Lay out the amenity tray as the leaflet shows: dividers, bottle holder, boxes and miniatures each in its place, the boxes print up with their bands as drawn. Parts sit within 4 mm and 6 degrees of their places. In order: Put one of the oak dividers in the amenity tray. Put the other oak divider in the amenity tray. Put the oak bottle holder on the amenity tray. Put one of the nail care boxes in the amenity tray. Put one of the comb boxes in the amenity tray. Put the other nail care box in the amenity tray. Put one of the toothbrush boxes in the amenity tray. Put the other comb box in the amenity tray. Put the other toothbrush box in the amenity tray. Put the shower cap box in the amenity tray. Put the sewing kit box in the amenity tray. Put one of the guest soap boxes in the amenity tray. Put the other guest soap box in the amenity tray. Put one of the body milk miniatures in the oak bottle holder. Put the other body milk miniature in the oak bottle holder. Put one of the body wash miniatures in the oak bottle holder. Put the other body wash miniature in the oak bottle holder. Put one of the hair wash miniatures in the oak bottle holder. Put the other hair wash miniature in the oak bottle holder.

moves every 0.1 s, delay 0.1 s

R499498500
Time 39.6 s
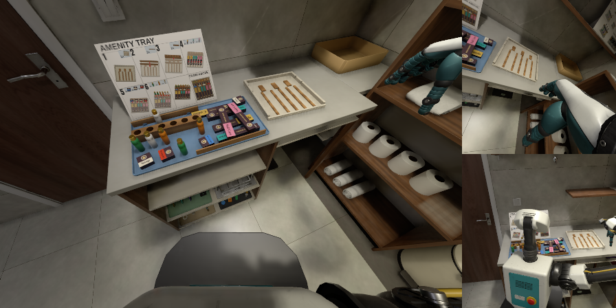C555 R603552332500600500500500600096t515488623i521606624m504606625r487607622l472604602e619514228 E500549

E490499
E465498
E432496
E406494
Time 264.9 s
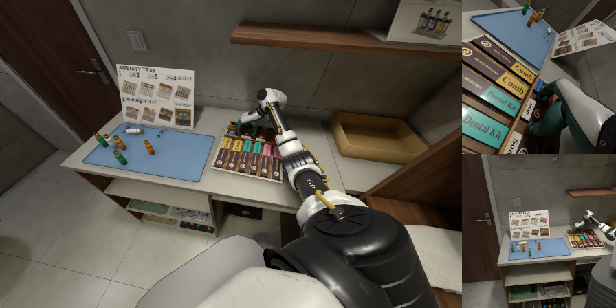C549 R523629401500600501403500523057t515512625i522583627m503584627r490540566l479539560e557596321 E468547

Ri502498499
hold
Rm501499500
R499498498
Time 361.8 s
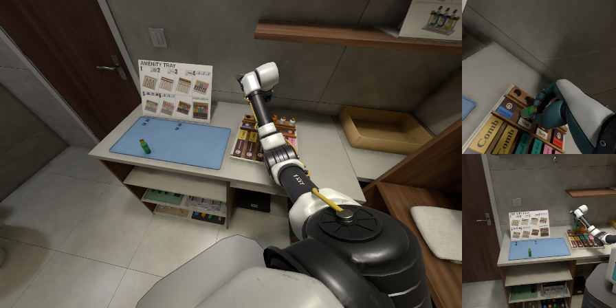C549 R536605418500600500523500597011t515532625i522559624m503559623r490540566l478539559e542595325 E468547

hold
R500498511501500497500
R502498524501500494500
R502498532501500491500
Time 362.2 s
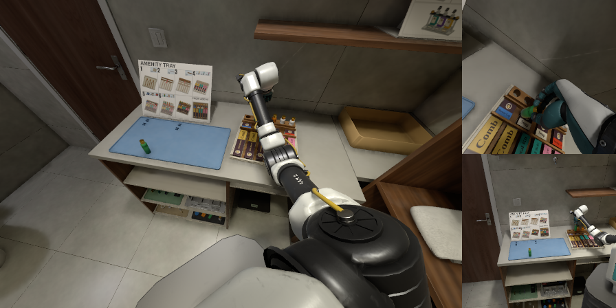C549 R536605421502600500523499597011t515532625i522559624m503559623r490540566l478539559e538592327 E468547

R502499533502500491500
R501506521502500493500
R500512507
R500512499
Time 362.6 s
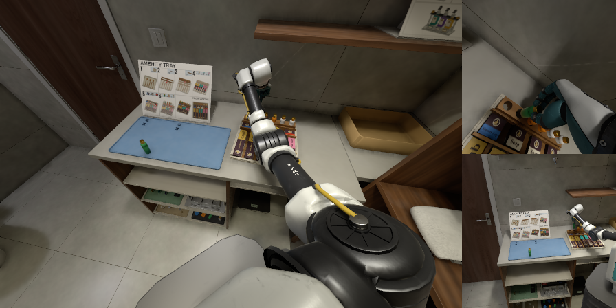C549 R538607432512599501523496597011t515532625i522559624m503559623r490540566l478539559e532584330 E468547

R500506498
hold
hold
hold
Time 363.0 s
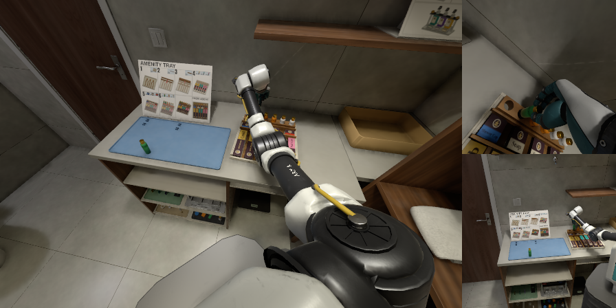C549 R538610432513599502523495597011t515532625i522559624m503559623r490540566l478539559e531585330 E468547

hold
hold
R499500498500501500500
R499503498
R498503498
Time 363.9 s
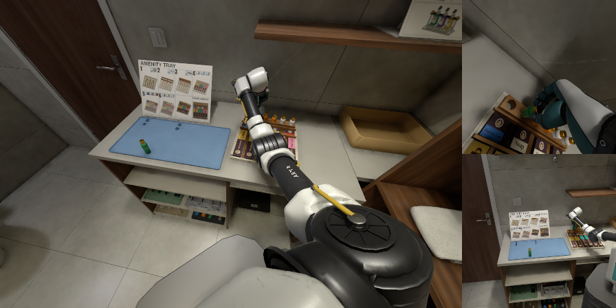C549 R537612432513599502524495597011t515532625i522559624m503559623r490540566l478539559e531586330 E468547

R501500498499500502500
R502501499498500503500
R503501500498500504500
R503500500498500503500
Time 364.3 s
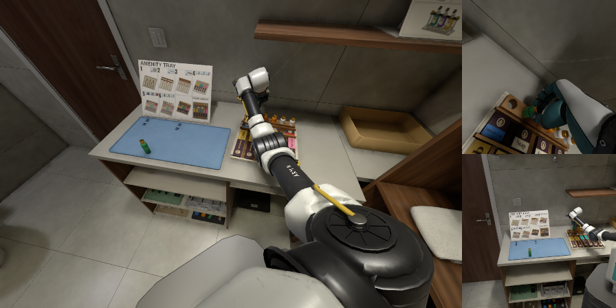C549 R537613432509600499524499597011t515532625i522559624m503559623r490540566l478539559e532585330 E468547

R502500500499500502500
hold
hold
hold
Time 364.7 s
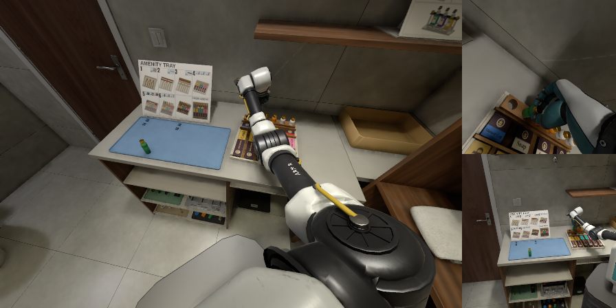C549 R538614432507600498524500597011t515532625i522559624m503559623r490540566l478539559e532584331 E468547

R502503499498500503500
R504508500497500505500
R504512501497500505500
R503513500t499503498
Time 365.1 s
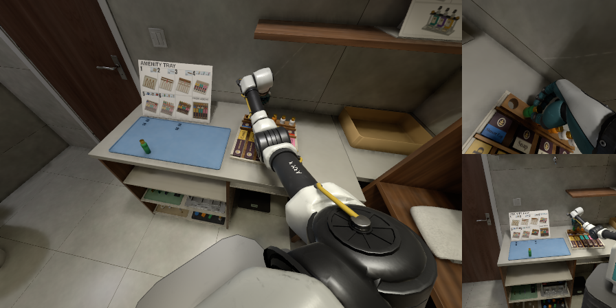C549 R539618433502600495524505597011t515532625i522559624m503559623r490540566l478539559e533581332 E468547

R501510499500500501500t499504498
R500506498t499504498
R499502497t500507497
R499500497t500510497
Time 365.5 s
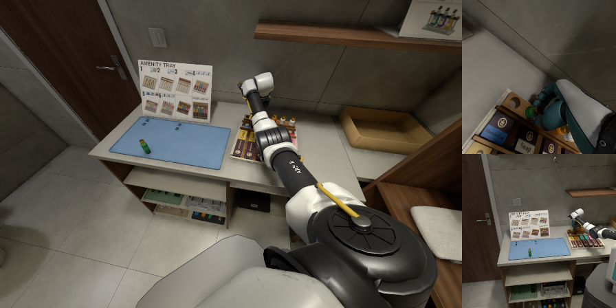C549 R539621433501600494524505597012t514531624i522558623m504558622r490540566l478539559e533582332 E468547

Rt500509498
R500499498
hold
hold
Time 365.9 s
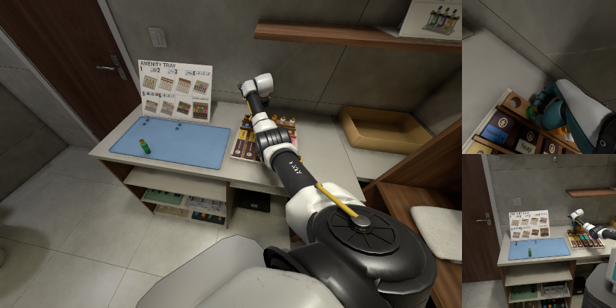C549 R539622433501600494524505597012t514532624i522558623m503559622r490540566l478539559e533582332 E468547

hold
hold
hold
R500498497
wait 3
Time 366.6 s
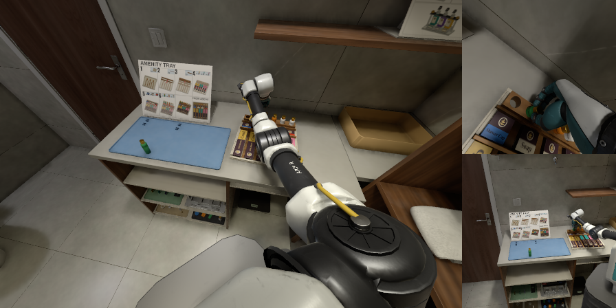C549 R539622433501600494524505597012t514532624i522558623m503559622r490540566l478539559e533582332 E468547

Rt500501500i500499499m500498499
Rt500499500i500499500m500499500
Rt500498500i500502500m500502500
Rt500497500i500505501m500505501
Rt500496499i500505500m500505500
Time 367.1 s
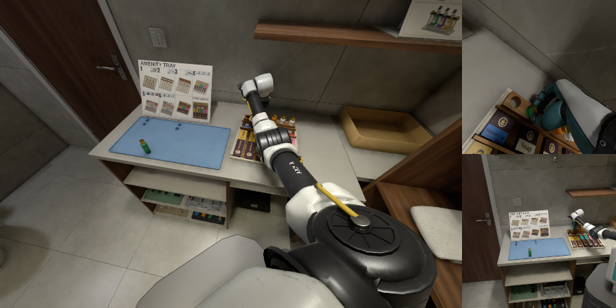C549 R539622433501600494524505597016t514529625i522560624m503560623r490540566l478539559e533582332 E468547

Rt500495500i500504501m500504501
Rt500497500i501503501m501503501
Ri501503501m502503502
R499492498i501503501m502503502
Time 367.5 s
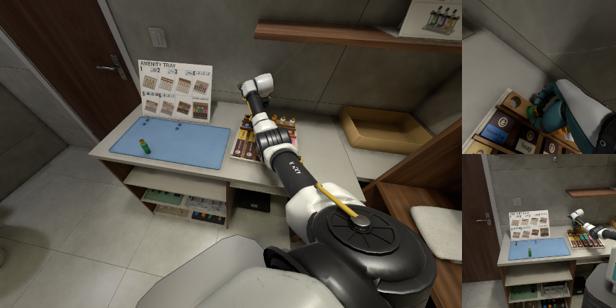C549 R539622433501600494524505597025t514525625i523565625m504565624r490540566l478539559e533582332 E468547

R499481498t501500500i501503501m502503501
R496473495500501500500
R491472489501502500500
R481479479501504500500
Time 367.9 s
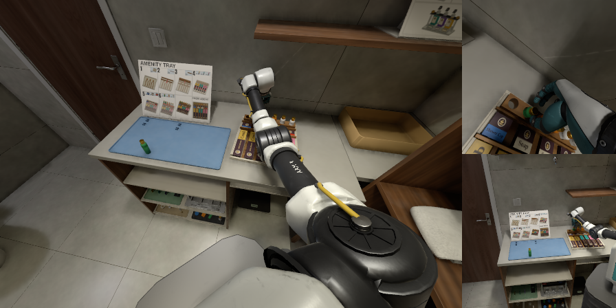C549 R538614432501600495525505597028t515525624i524568626m506568625r490540566l478539559e533582332 E468547

R469489468502507501500
R461496461503508501500
R458499459503509500500
R465498465502508500500
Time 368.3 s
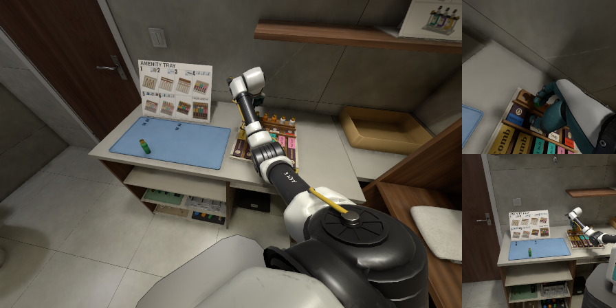C549 R524611418500600499535501594028t515525624i524568626m506568625r490540566l478539559e529596324 E468547

R474499475501506500500
R486499485
R494499493
hold
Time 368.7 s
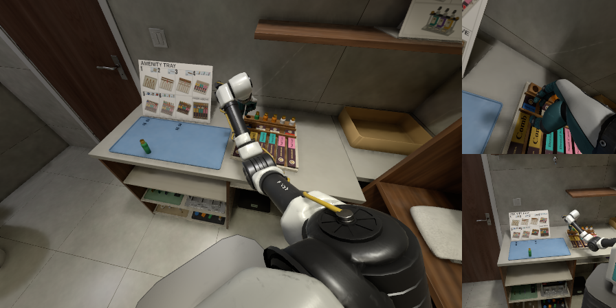C549 R517612412500600500540500592028t515525624i524568626m506568625r490540566l478539559e525601320 E468547

hold
hold
hold
R499498499
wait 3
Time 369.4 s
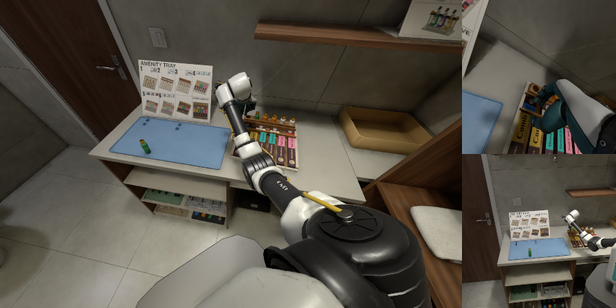C549 R517612412500600500540500592028t515525624i524568626m506568625r490540566l478539559e525600320 E468547

B500500503
B499501512
B498503525
B498505537
R498497498 B497506549
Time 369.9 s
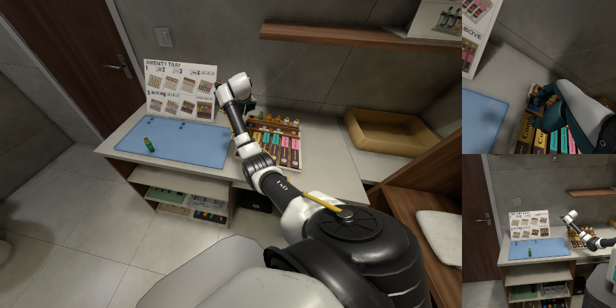C549 R517612412500600500540500592028t515525624i524568626m506568625r490540566l478539559e522600320 E468547

B496507558
B496508566
B496508571
B495508575
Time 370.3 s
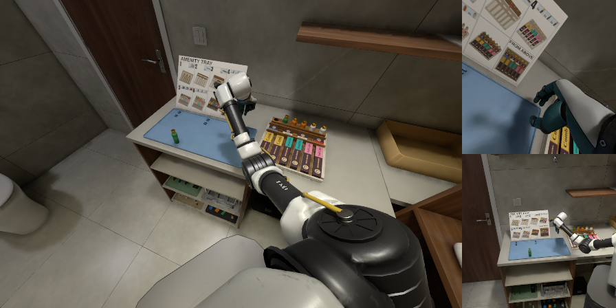C549 R517611412500600500540500592028t515525624i524568626m506568625r490540566l478539559e521600321 E468547

B495509575
B495509572
B495508569
B496507563
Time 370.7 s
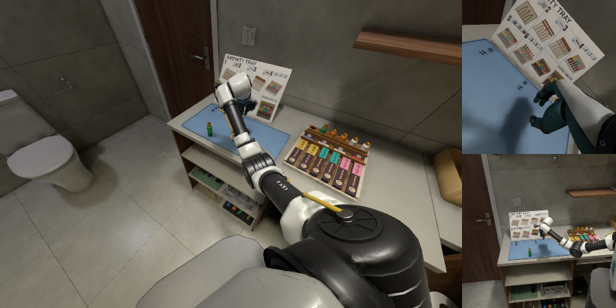C549 R517611412500600500540500592028t515525624i524568626m506568625r490540566l478539559e522600320 E468547

B497506553
B497505543
B498504531
B499502519
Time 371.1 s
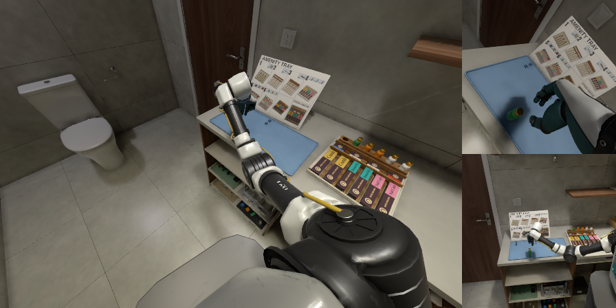C549 R517612412500600500540500592028t515525624i524568626m506568625r490540566l478539559e524600320 E468547

hold
hold
hold
hold
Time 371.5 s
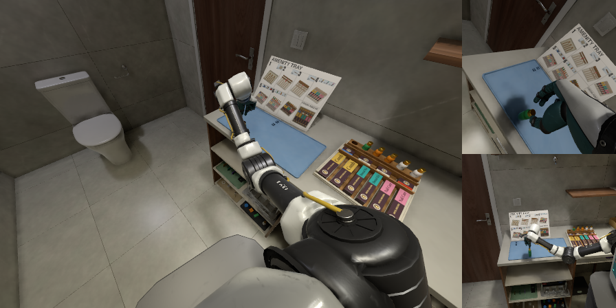C549 R517612412500600500540500592028t515525624i524568626m506568625r490540566l478539559e525600320 E468547

hold
hold
hold
hold
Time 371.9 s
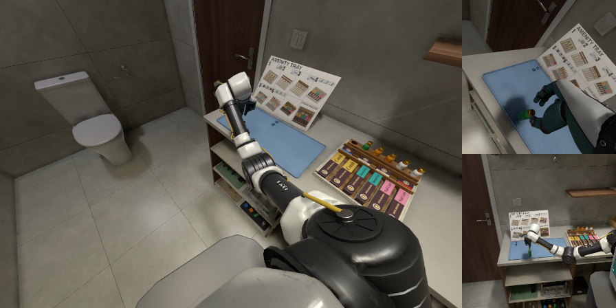C549 R517611412500600500540500592028t515525624i524568626m506568625r490540566l478539559e525600320 E468547

R505499499t500499500i500502500m500501500
R509500499
R507508499i500501500
R503515498
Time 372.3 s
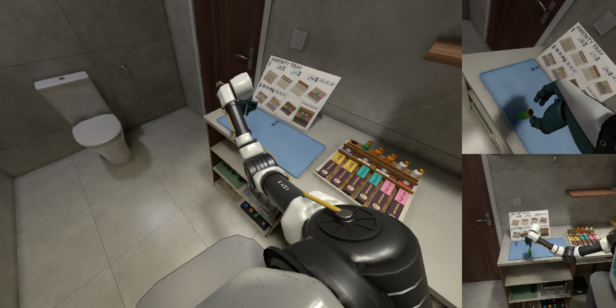C549 R519613412500600500540500592030t515524624i524569626m506569625r490540566l478539559e527601320 E468547

R500514498
R499507498
hold
hold
